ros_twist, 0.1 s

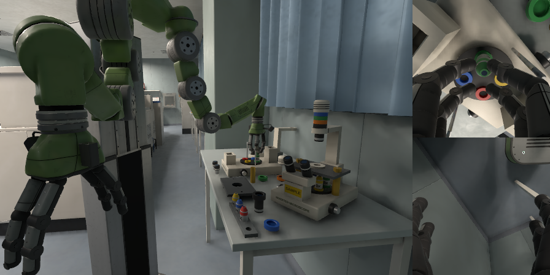R 232 -446 1007, 0 0 -100, 0 100 0, 126, tips 18 -74 147, 18 74 147, -18 74 147, -18 -74 147. L 348 512 921, 0 0 -100, -32 -95 0, 12, tips 18 14 147, 18 -14 147, -18 -14 147, -18 14 147. Base. Camera 530 -648 1195, -38 91 -17, 93 38 -2

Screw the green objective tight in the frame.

right_twist: {linear: {x: 0.000, y: 0.000, z: 0.000}, angular: {x: 0.00, y: 0.00, z: 0.00}}
right_gripper: {position: 0.126}
right_thumb: {thumb_x: 0.000, thumb_y: 0.000, thumb_z: 0.000}
right_index: {index_x: 0.000, index_y: 0.000, index_z: 0.000}
right_middle: {middle_x: 0.000, middle_y: 0.000, middle_z: 0.000}
right_ring: {ring_x: 0.000, ring_y: 0.000, ring_z: 0.000}
left_twist: {linear: {x: 0.000, y: 0.000, z: 0.000}, angular: {x: 0.00, y: 0.00, z: 0.00}}
left_gripper: {position: 0.012}
left_thumb: {thumb_x: 0.000, thumb_y: 0.000, thumb_z: 0.000}
left_index: {index_x: 0.000, index_y: 0.000, index_z: 0.000}
left_middle: {middle_x: 0.000, middle_y: 0.000, middle_z: 0.000}
left_ring: {ring_x: 0.000, ring_y: 0.000, ring_z: 0.000}
cmd_vel: {linear: {x: 0.000, y: 0.000}, angular: {z: 0.00}}
